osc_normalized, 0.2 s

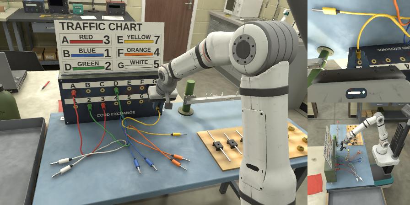R 630 39 960, 45 -3 -89, 7 100 1, 13. Base. Camera -108 362 1464, 79 -33 -52, -34 -94 8

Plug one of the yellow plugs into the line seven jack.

[0.014, 0.002, -0.002, -0.014, -0.003, 0.001, 1.00, 0.000, 0.000, 0.000]
